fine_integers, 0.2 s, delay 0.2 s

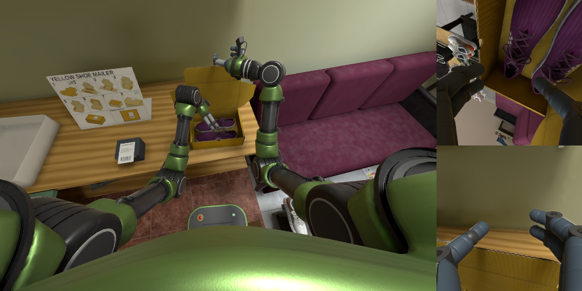R 716 -80 411, 93 29 -21, 29 -96 0, 52, tips 0 -35 145, 12 34 146, -12 34 147. L 576 -21 140, -23 -49 -84, 92 17 -35, 64, tips 0 41 146, 12 -39 146, -12 -40 147. Base. Camera 125 -7 775, 45 -3 -89, -8 -100 0
71628,-7974,41119,-22766,-3382,-18457,5200,0,-3515,14505,1151,3401,14639,-1152,3390,14662,57570,-2068,14027,17699,23049,-8314,6363,0,4101,14561,1151,-3916,14648,-1152,-4029,14675,0,0,0

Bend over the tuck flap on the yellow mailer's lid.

72472,-3075,39777,-22735,-3406,-18488,5220,0,-3462,14504,1152,3411,14632,-1151,3364,14667,58580,4140,16148,9081,23768,-13886,6355,0,4097,14570,1151,-3922,14656,-1152,-4014,14686,0,-9,-2
